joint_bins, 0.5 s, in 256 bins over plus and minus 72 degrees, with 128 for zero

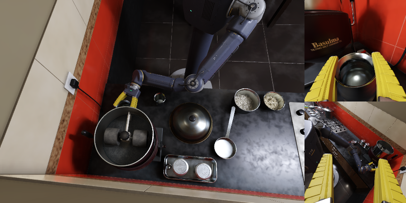R joints 12 115 30 127 -29 60 -61, 320 -211 649, 24 84 -49, 97 -18 17, 110. L joints 58 1 -88 70 8 -100 -51, 785 -33 112, 96 24 -16, 25 -97 0, 86. Camera 892 401 1157, -24 -29 -93, -66 75 -7

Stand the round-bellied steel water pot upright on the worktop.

128 128 128 128 128 128 128 255 128 128 128 128 127 128 128 252
